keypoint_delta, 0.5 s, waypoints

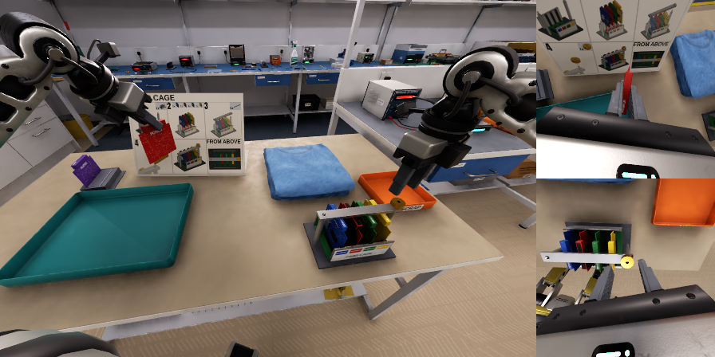R 292 256 282, 0 100 0, 92 0 39, 44. L -290 188 435, 15 81 56, 96 1 -27, 11. Base. Head 16 40. Camera 443, 0 64 76, 100 0 0

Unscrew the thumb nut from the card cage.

R504546493501500501501500501 L500500500489500503510500497 E500500
